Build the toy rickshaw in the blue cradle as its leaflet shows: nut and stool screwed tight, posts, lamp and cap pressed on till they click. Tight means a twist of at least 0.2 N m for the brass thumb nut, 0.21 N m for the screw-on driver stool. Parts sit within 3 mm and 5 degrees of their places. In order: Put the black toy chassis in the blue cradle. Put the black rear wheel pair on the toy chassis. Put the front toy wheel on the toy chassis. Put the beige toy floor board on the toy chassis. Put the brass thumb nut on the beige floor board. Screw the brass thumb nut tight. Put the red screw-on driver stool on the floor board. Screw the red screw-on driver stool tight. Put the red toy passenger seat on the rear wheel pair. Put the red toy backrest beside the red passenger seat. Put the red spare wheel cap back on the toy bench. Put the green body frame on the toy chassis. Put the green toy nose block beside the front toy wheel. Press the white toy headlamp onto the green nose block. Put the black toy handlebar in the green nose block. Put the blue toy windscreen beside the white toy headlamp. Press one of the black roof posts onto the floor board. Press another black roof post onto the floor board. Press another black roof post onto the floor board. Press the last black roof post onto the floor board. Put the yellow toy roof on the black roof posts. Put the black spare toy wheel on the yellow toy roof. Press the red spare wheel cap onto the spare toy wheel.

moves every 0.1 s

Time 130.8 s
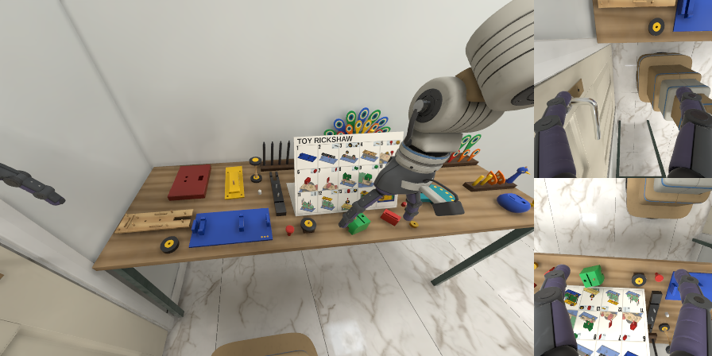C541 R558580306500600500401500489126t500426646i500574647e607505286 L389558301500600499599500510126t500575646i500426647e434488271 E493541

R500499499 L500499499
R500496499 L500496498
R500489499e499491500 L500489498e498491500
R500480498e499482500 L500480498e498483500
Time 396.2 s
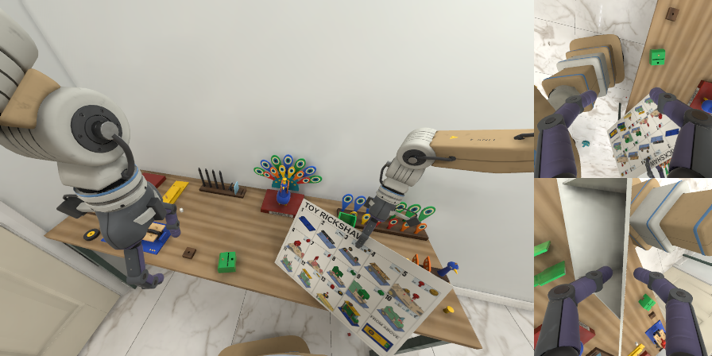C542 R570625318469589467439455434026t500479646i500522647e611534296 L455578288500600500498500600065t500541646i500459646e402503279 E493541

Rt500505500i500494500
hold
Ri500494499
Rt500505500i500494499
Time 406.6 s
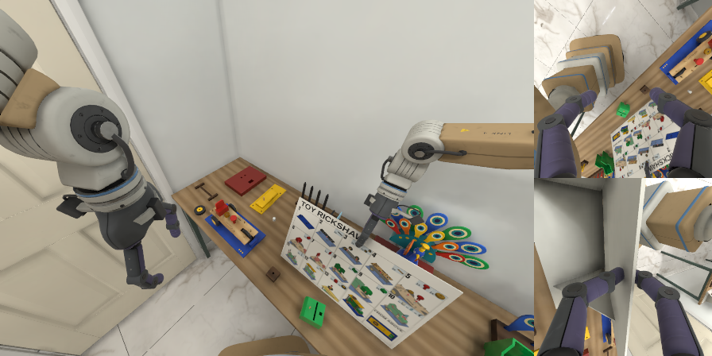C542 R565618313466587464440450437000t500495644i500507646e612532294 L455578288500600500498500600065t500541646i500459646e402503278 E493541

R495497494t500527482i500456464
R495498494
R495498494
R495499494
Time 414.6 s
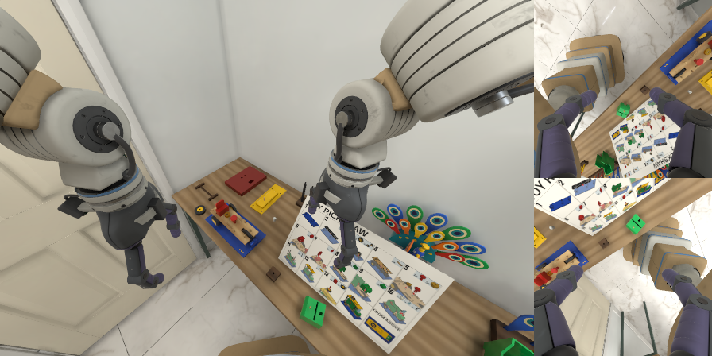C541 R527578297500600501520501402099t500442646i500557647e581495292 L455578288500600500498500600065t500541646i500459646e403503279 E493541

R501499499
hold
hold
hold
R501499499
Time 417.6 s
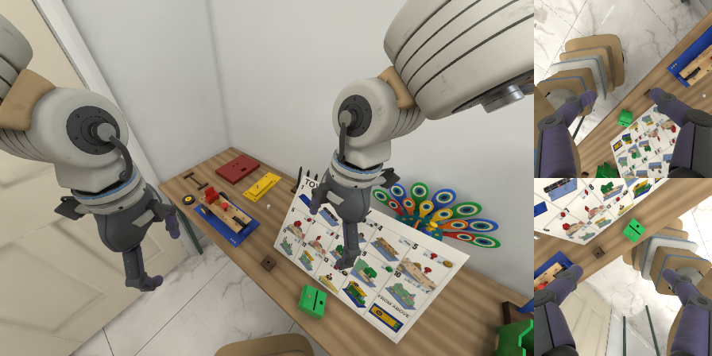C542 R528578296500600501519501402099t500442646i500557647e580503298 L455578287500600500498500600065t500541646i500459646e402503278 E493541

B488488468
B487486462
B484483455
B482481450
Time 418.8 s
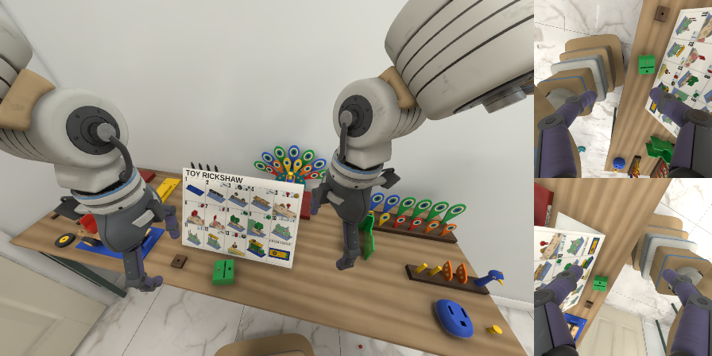C542 R528578296500600501519501402099t500442646i500557647e577503301 L455577287500600500498500600065t500541646i500459646e399503276 E493541

B467468413
B467468413
B466468411
B466468409
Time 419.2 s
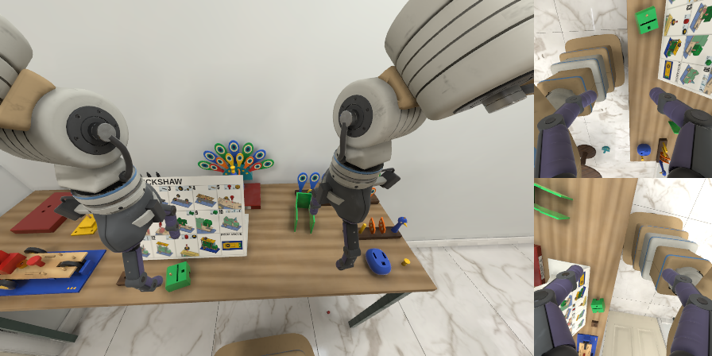C542 R528578296500600501519501402099t500442646i500557647e576503301 L455577287500600500498500600065t500541646i500459646e399503276 E493541

R499499498 L499499498 B466467409
B466467408
B466467409
B466468411
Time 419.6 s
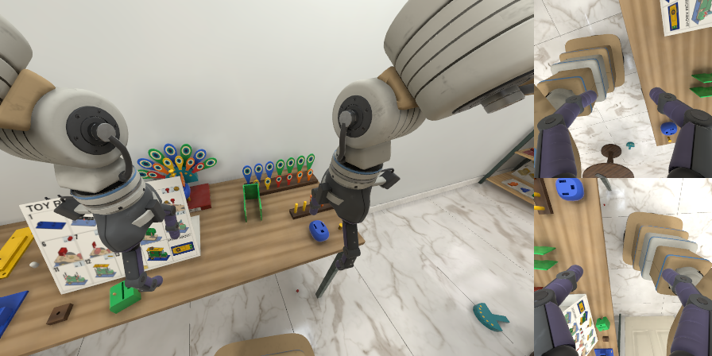C542 R528578296500600501519501402099t500442646i500557647e576503302 L455578287500600500498500600065t500541646i500459646e399503276 E493541

B466468412
B468469415
B469470417
B470471419
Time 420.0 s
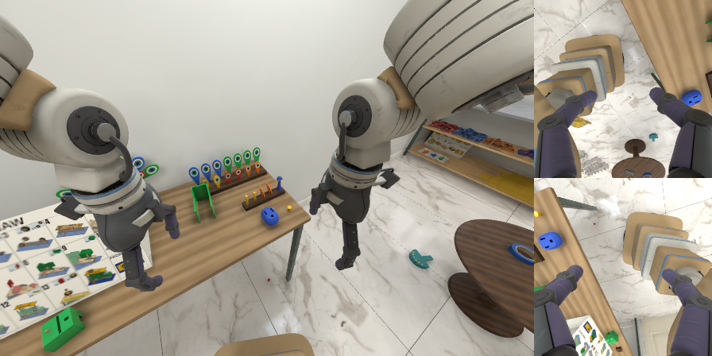C542 R528578296500600501519501402099t500442646i500557647e576503301 L455578287500600500498500600065t500541646i500459646e399503276 E493541

B471472422
B473473427
B474474431
B476476436
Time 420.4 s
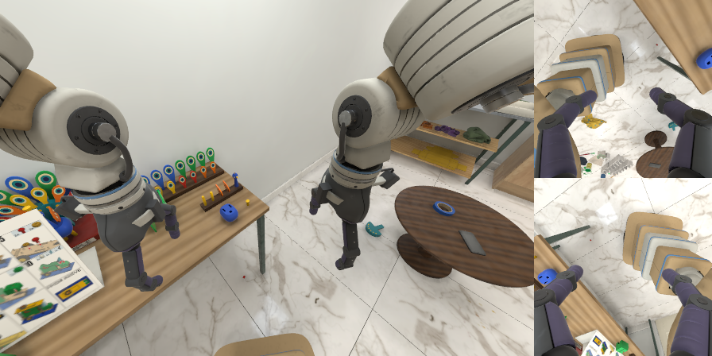C542 R528578296500600501519501402099t500442646i500557647e577503301 L455577287500600500498500600065t500541646i500459646e400503277 E493541

B477478439
B479480443
B482481449
B484483455
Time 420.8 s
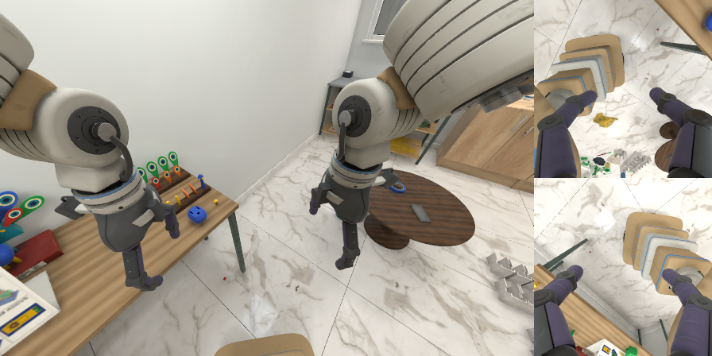C541 R528578297500600501519501402099t500442646i500557647e578503300 L455577287500600500498500600065t500541646i500459646e400503278 E493541

B486486462
B488488468
B491490475
B494492481
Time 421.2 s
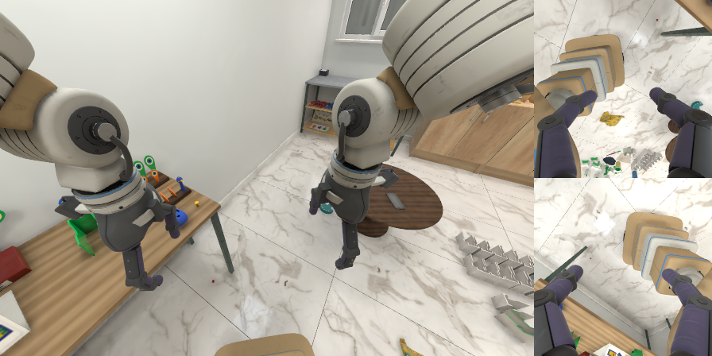C541 R528578297500600501519501402099t500442646i500557647e579503299 L455577287500600500498500600065t500541646i500459646e401503278 E493541

B496495487
B498498493
B500499498
B502499500
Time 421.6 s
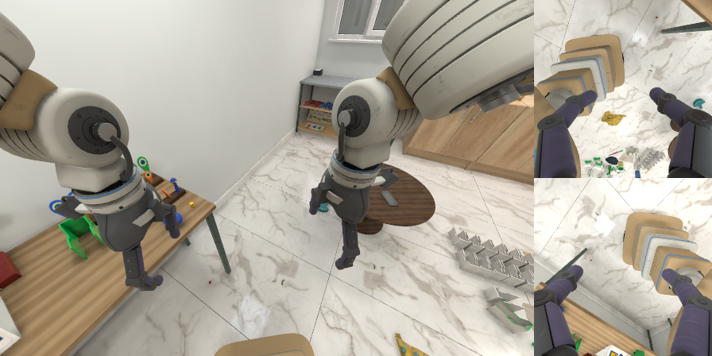C541 R528578297500600501519501402099t500442646i500557647e581503298 L455578287500600500498500600065t500541646i500459646e403503279 E493541

B505497500
B508496500
B511495499
B514494499
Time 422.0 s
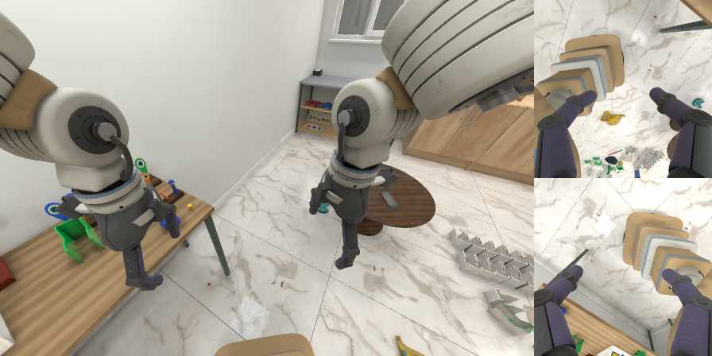C541 R528578297500600501519501402099t500442646i500557647e580503297 L455578288500600500498500600065t500541646i500459646e402503278 E493541

B516492499
B518490499
B521489499
B524488498
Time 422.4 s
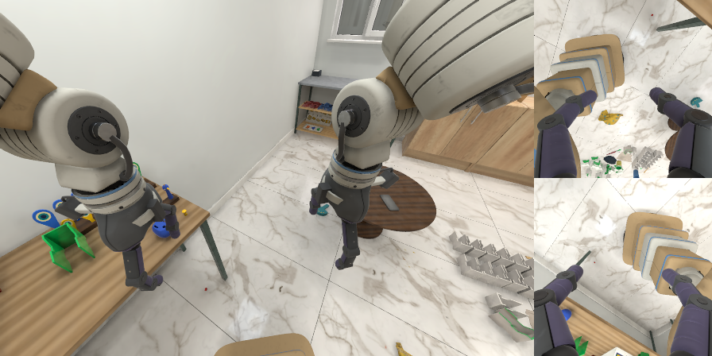C541 R528578297500600501519501402099t500442646i500557647e580503297 L455577287500600500498500600065t500541646i500459646e402503278 E493541

B526487498
B527486498
B530484498
B533483498
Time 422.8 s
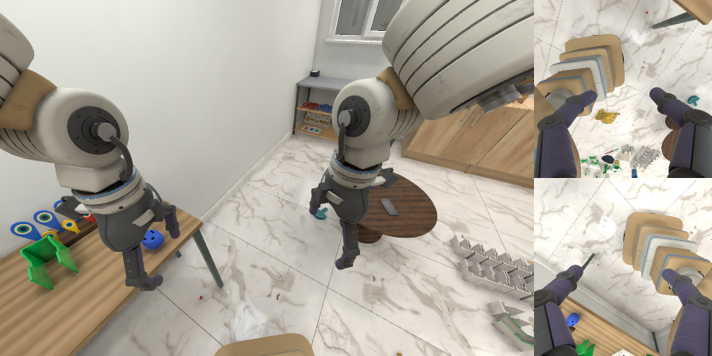C541 R528578297500600501519501402099t500442646i500557647e580503297 L455578287500600500498500600065t500541646i500459646e402503277 E493541

B534482498
B536481497
B539480497
B540480497
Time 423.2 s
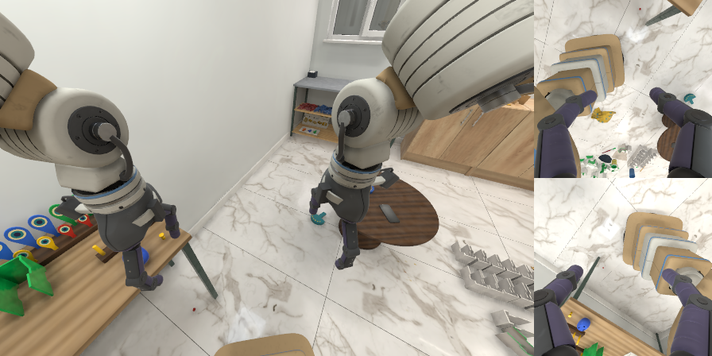C542 R528578297500600501519501402099t500442646i500557647e580503296 L455578287500600500498500600065t500541646i500459646e402503276 E493541

B542478497
B544477497
B545477497
B545477497
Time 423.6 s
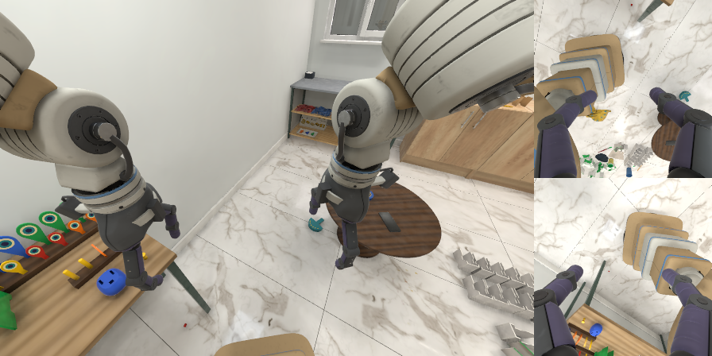C542 R528578297500600501519501402099t500442646i500557647e579503295 L455578287500600500498500600065t500541646i500459646e401503276 E493541

B547475497
B548474497
B549474497
B550475496
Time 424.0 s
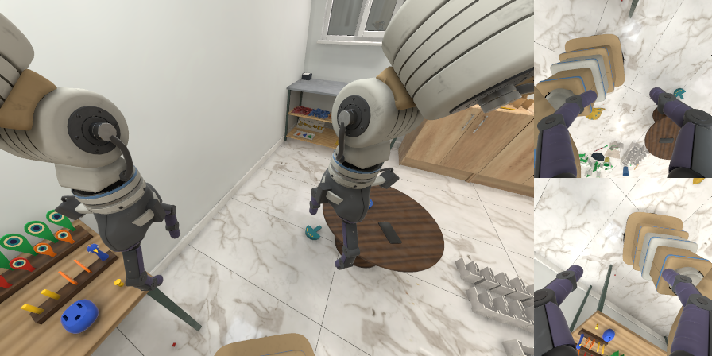C542 R528578297500600501519501402099t500442646i500557647e579503295 L455578287500600500498500600065t500541646i500459646e401503276 E493541

B551474496
B551473497
B551473497
B552473496
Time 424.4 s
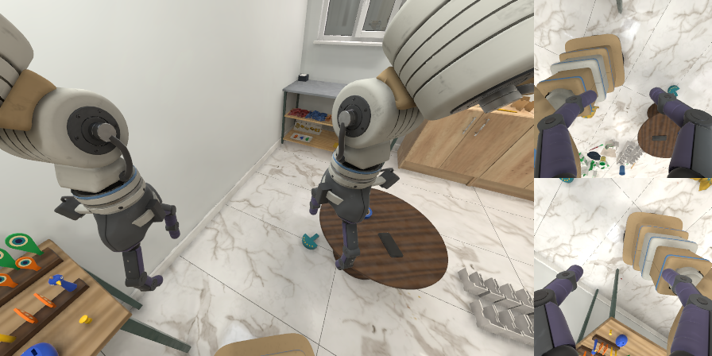C542 R528578296500600501519501402099t500442646i500557647e579503295 L455578287500600500498500600065t500541646i500459646e401503275 E493541

B553473496
B554472496
B554472496
B552473497
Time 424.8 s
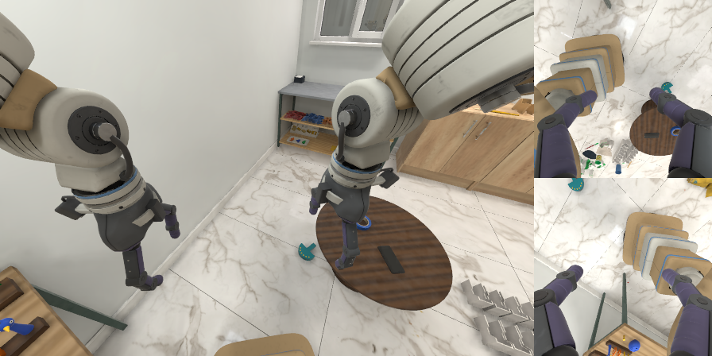C542 R528578296500600501519501402099t500442646i500557647e579503295 L455578287500600500498500600065t500541646i500459646e401503275 E493541

B551473497
B551473496
B552473496
B552474496
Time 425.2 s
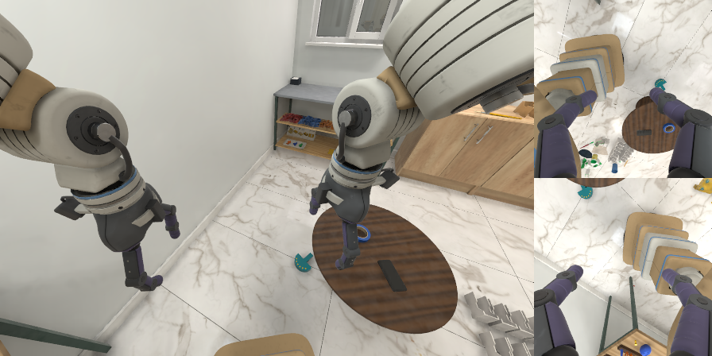C541 R528578296500600501519501402099t500442646i500557647e579503295 L455577287500600500498500600065t500541646i500459646e401503276 E493541

B550474497
B550474497
B548475497
B547476496
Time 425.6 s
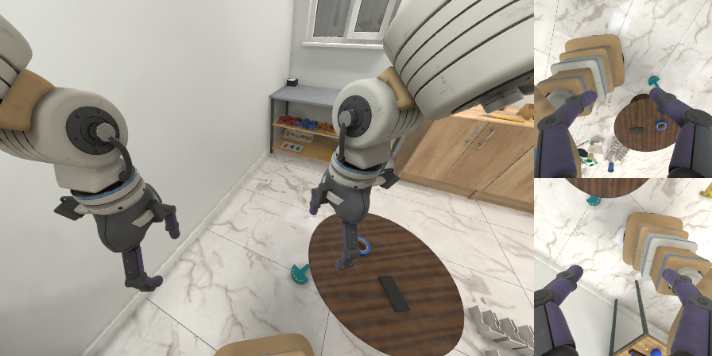C542 R528578296500600501519501402099t500442646i500557647e579503295 L455577287500600500498500600065t500541646i500459646e401503276 E493541

B545477497
B543477497
B543478497
B541479497
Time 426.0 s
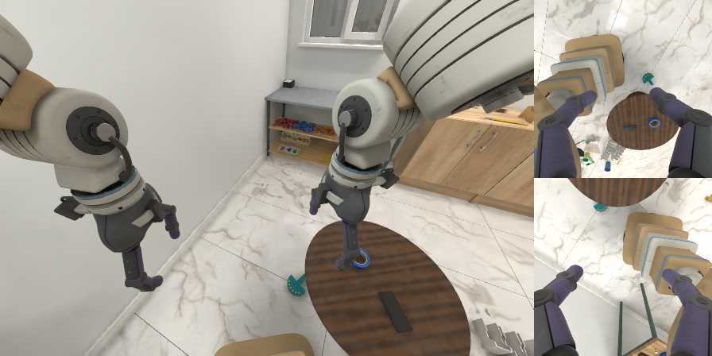C541 R528578296500600501519501402099t500442646i500557647e580503296 L455577287500600500498500600065t500541646i500459646e402503276 E493541

B539480497
B536481498
B534482498
B533483498
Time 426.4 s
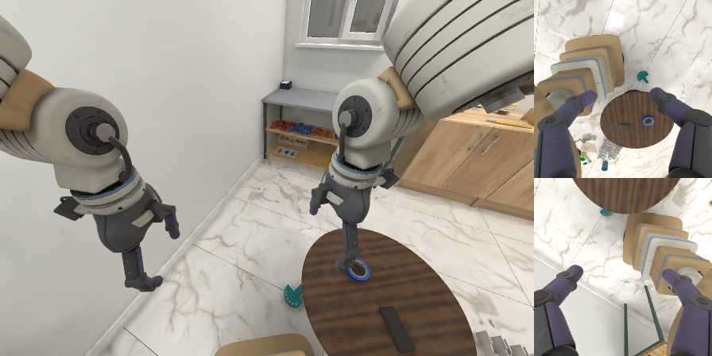C542 R528578296500600501519501402099t500442646i500557647e580503296 L455577287500600500498500600065t500541646i500459646e402503276 E493541

B531484498
B529485498
B526486498
B524488498
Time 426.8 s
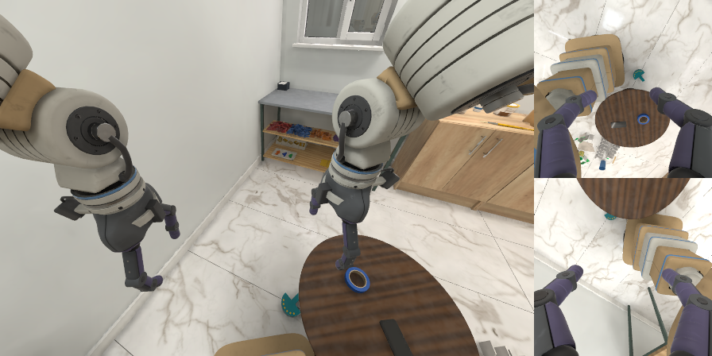C542 R528578296500600501519501402099t500442646i500557647e580503296 L455578287500600500498500600065t500541646i500459646e402503277 E493541

B522489498
B519490499
B516491499
B514493499
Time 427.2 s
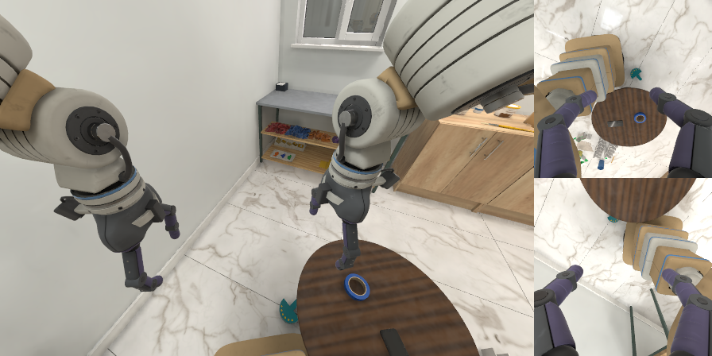C542 R528578296500600501519501402099t500442646i500557647e580503297 L455577287500600500498500600065t500541646i500459646e402503277 E493541

B511494499
B508496499
B506497500
B504498500
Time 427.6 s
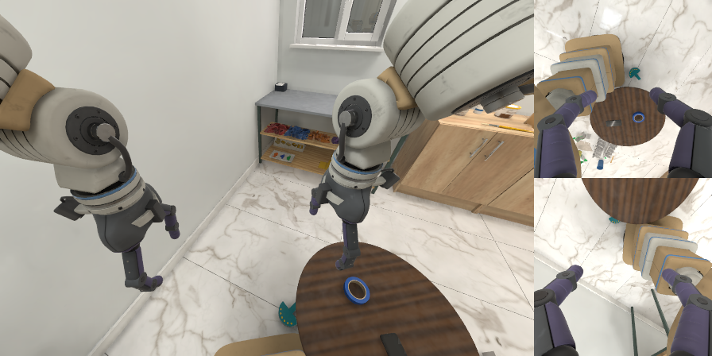C542 R528578296500600501519501402099t500442646i500557647e580503297 L455577287500600500498500600065t500541646i500459646e402503278 E493541

hold
hold
hold
hold
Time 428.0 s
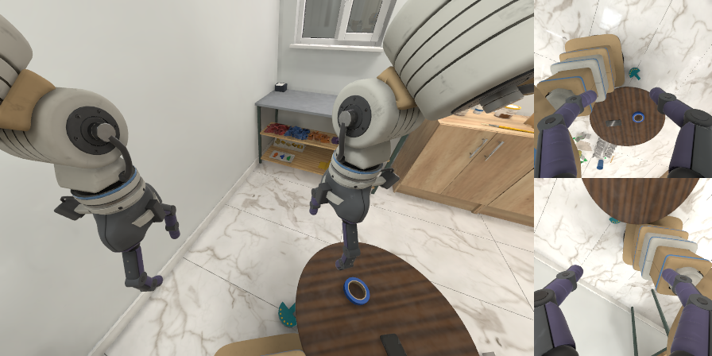C542 R528578296500600501519501402099t500442646i500557647e581503298 L455577287500600500498500600065t500541646i500459646e403503278 E493541

B499507500
B499520500
B498534500
B496546500
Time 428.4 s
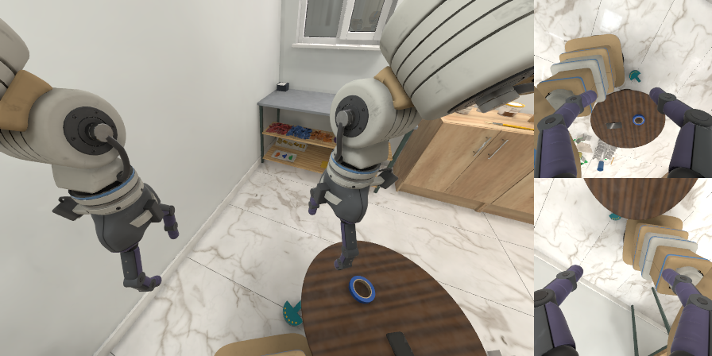C542 R527578296500600501520501402099t500442646i500557647e581503298 L453577287500600500498500600065t500541646i500459646e403503278 E493541

B495554500
B495560500
B496559501
B496554501
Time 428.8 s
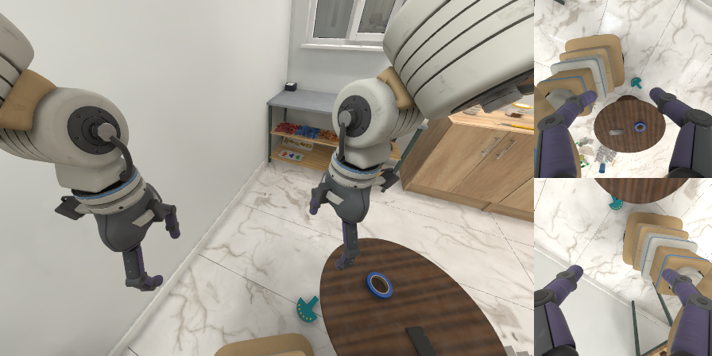C541 R528578297500600501519501402099t500442646i500557647e584503298 L455578287500600500498500600065t500541646i500459646e406503279 E493541

B497543500
B498530500
B499515500
B501505497
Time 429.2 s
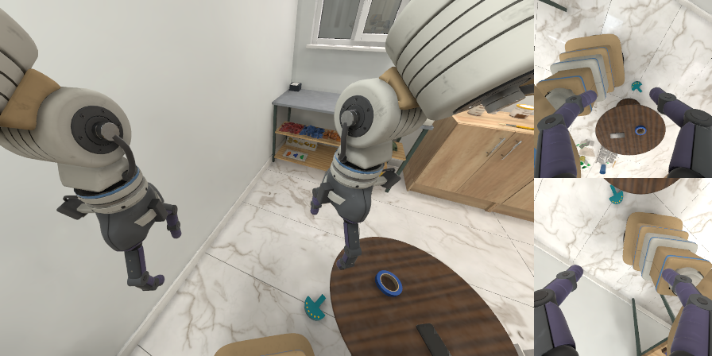C541 R529578297500600501519501402099t500442646i500557647e583503298 L456578287500600500498500600065t500541646i500459646e405503279 E493541

B504504491
B507508483
B510512475
B514515468
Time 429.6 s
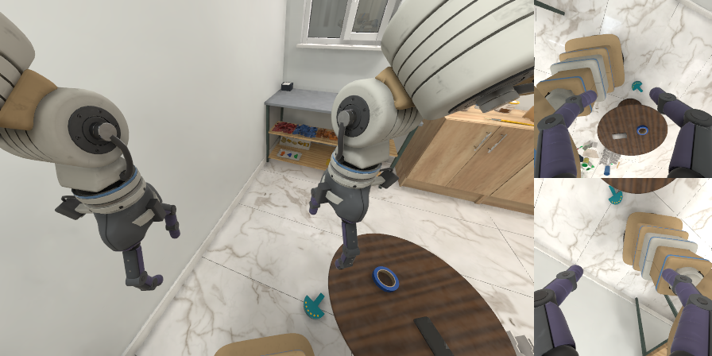C541 R527578297500600501519501402099t500442646i500557647e580503298 L455578288500600500498500600065t500541646i500459646e403503277 E493541

B518519460
B521522452
B524525446
B527528440
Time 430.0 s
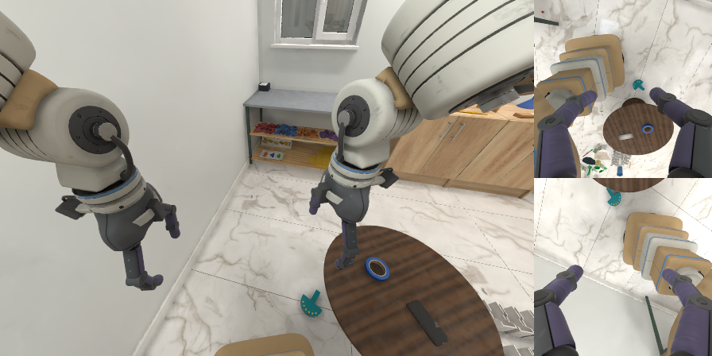C541 R528578297500600501519501402099t500442646i500557647e580503299 L455578288500600500498500600065t500541646i500459646e403503276 E493541

B530531434
B533534428
B534535425
B536537421
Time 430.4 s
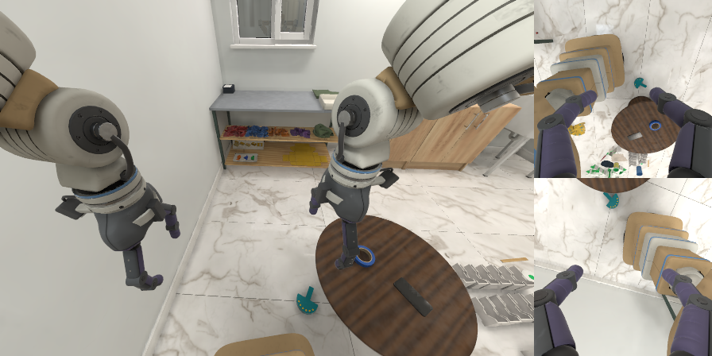C541 R528578297500600501519501402099t500442646i500557647e581503299 L455578288500600500498500600065t500541646i500459646e403503274 E493541

B538538417
B539539415
B540540413
B540541412
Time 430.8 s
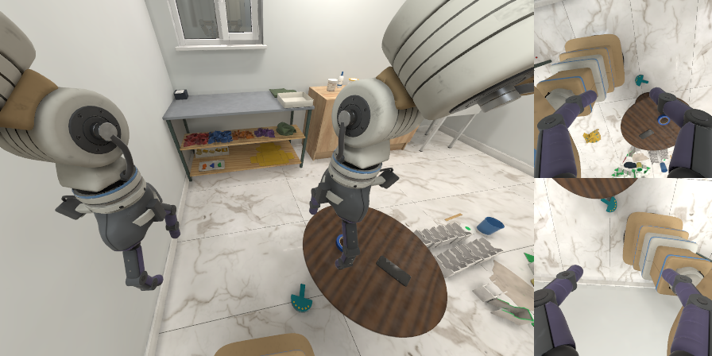C541 R528578297500600501519501402099t500442646i500557647e581503299 L455578288500600500498500600065t500541646i500459646e404503274 E493541

B540540413
B541540412
B541541411
B540541412
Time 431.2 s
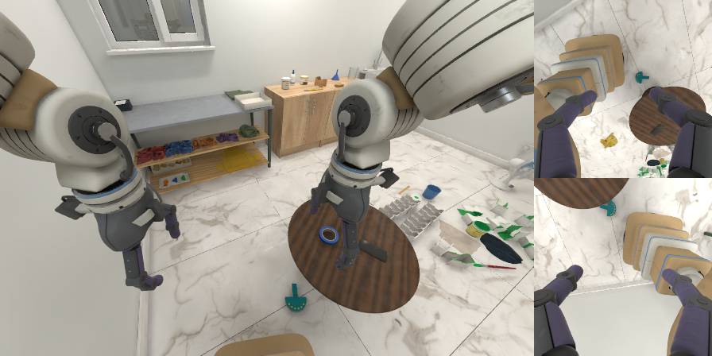C541 R528578297500600501519501402099t500442646i500557647e581503299 L455578287500600500498500600065t500541646i500459646e403503274 E493541

B539539415
B537537419
B536536421
B534535426
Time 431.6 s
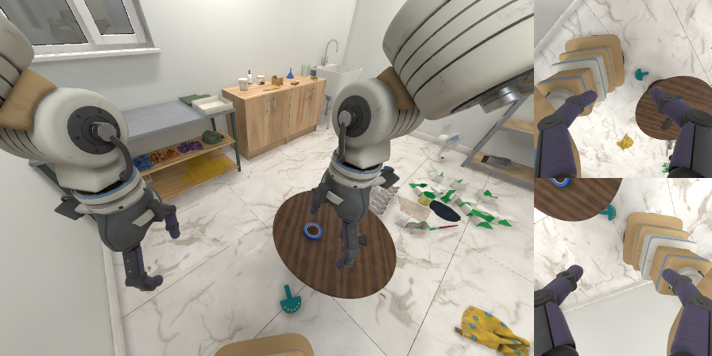C541 R528578296500600501519501402099t500442646i500557647e581503299 L455578287500600500498500600065t500541646i500459646e403503274 E493541

B532533431
B528530437
B527528440
B523525447
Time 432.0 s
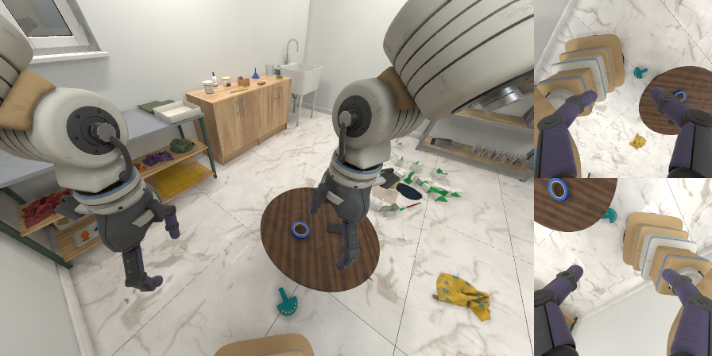C541 R528578296500600501519501402099t500442646i500557647e581503298 L455577287500600500498500600065t500541646i500459646e403503275 E493541

B521522454
B517518462
B514515469
B510511476
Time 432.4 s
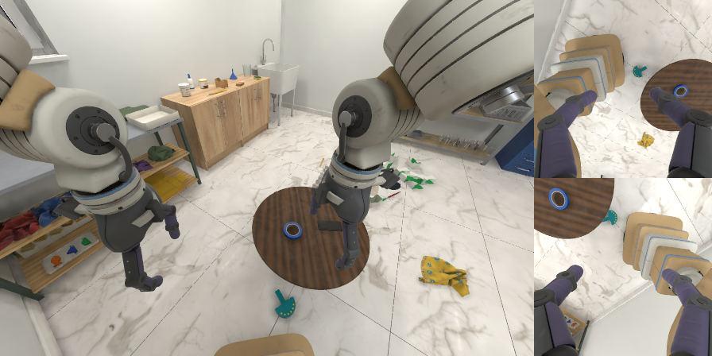C542 R528578296500600501519501402099t500442646i500557647e581503298 L455578287500600500498500600065t500541646i500459646e403503277 E493541

B506507485
B503504492
hold
hold
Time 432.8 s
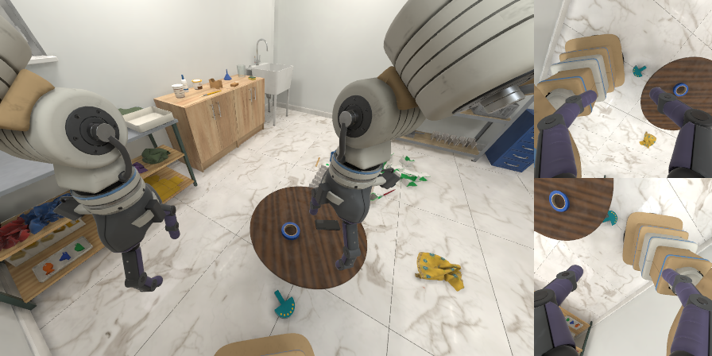C542 R528578296500600501519501402099t500442646i500557647e581503298 L455577287500600500498500600065t500541646i500459646e403503278 E493541

hold
R500501499 L500501499
R500504499e500506501 L500504499e500506501
R500509499e500511501 L500509499e500511501
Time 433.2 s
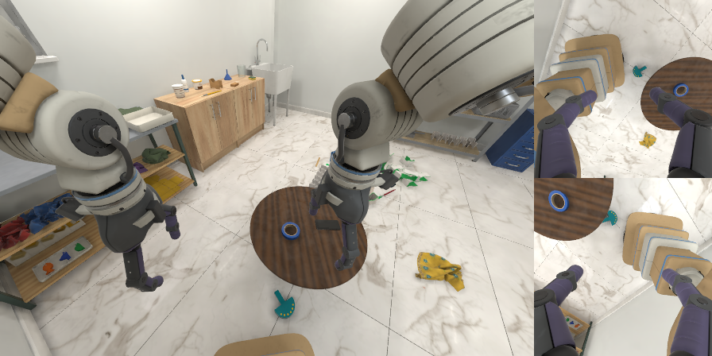C542 R528578296500600501519501402099t500442646i500557647e580503298 L455578287500600500498500600065t500541646i500459646e403502279 E493541

R500514499e500516500 L500514499e500517501
R500517499e500520501 L500517499e500520501
R500522498e500524502 L500522498e500523502
R501526498e500526504 L500526498e500526503
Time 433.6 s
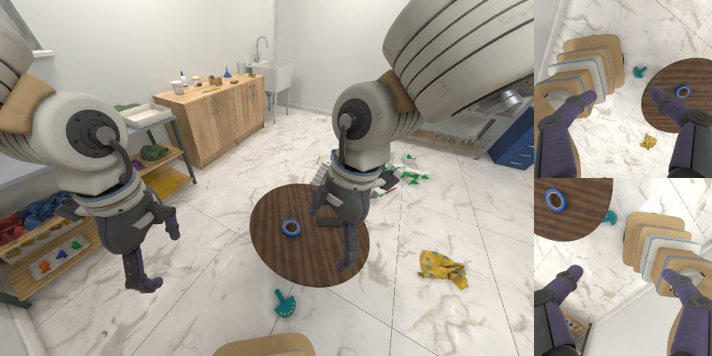C542 R528579296500600501520501402099t500442646i500557647e581502298 L455578287500600500498500600065t500541646i500459646e403502278 E493541

R501526499e500526504 L500526499e500526504
R500523499e500524503 L501523499e500524503
R500521499e499523502 L501521499e500523502
R500520499e500522502 L500520499e500522502
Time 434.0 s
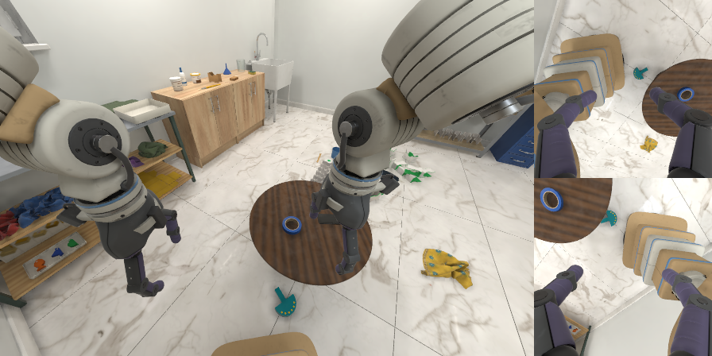C542 R528580295500600501519501402099t500442646i500557647e581503298 L455579286500600500498500600065t500541646i500459646e403503279 E493541

R500519498e500522502 L500520498e499522502
R500519498e500521501 L500519498e499522502
R500520499e500522502 L500519499e500522502
R500521499e500522502 L500520499e500522502
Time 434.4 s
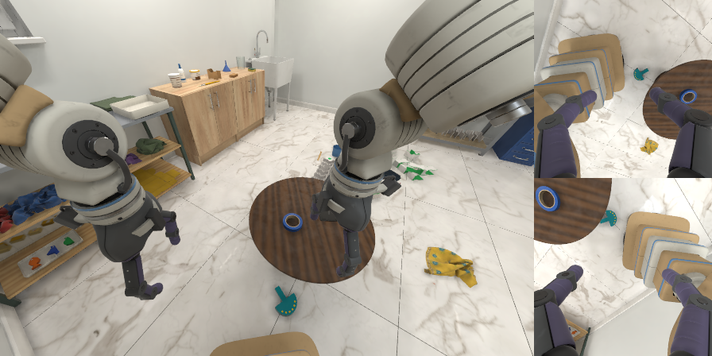C542 R528580294500600501519501402099t500442646i500557647e581503298 L455579285500600500498500600065t500541646i500459646e403503278 E493541

R500521499e500523503 L500521499e500523503
R500520499e500522503 L500520499e500523503
R500519499e500522503 L500520499e500522502
R500518498e500521502 L500519499e500521502
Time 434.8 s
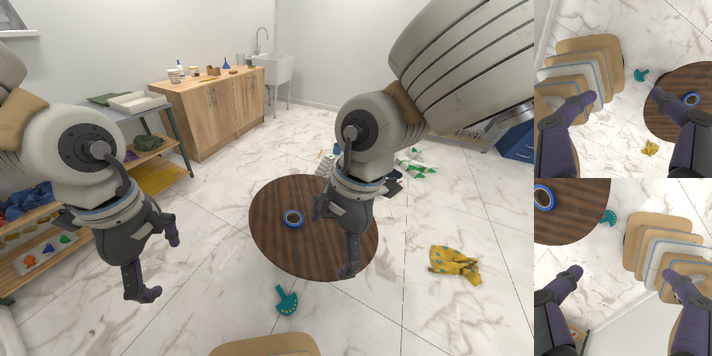C542 R528580293500600501519501402099t500442646i500557647e581503297 L455579284500600500498500600065t500541646i500459646e403503278 E493541

R500520498e500522503 L500520498e500522502
R500520499e500522502 L500519499e500522502
R500522499e500524503 L500521499e500524503
R500522499e500525503 L500522499e500525503
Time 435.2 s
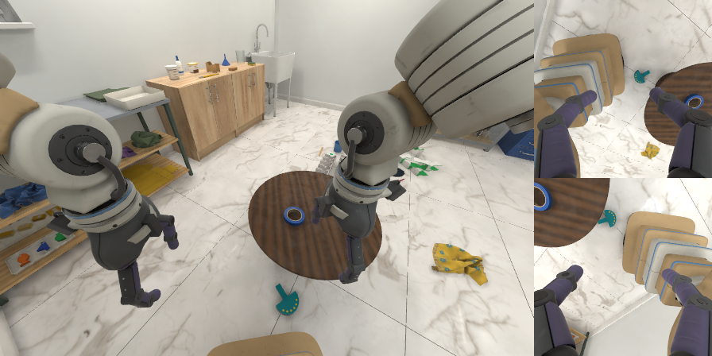C542 R528580291500600501519501402099t500442646i500557647e581503297 L455579282500600500498500600065t500541646i500459646e403503277 E493541

R500522499e500525503 L500523498e500525503
R500523499e500525504 L500523498e500525504
R500522499e500524504 L500522499e500524504
R500520499e500523504 L501520499e500523504
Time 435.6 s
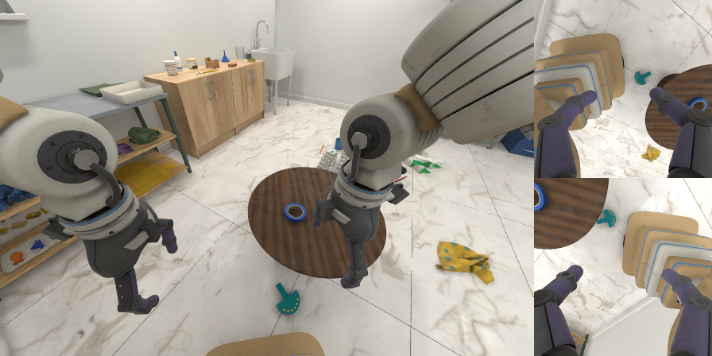C542 R528579290500600501519501402099t500442646i500557647e581503296 L455579281500600500498500600065t500541646i500459646e403503277 E493541

R501519499e500522503 L501519499e500522503
R501519498e500522503 L500519499e499522503
R500516498e500520502 L500517499e499520502
R500511499e500516501 L500511498e499516501
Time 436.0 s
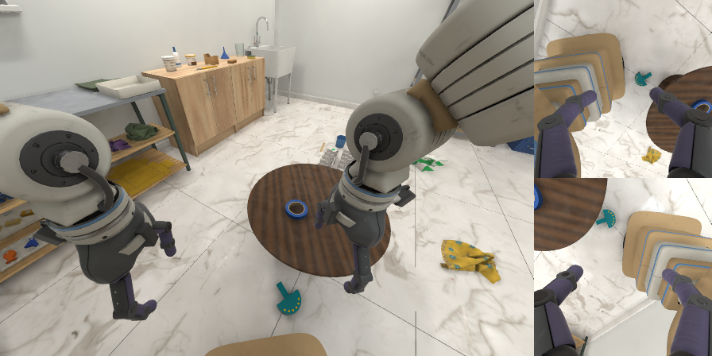C542 R529578288500600501519501402099t500442646i500557647e581503295 L456578279500600500498500600065t500541646i500459646e403503276 E493541

R500507499e500511501 L500506498e500511500
hold
hold
hold
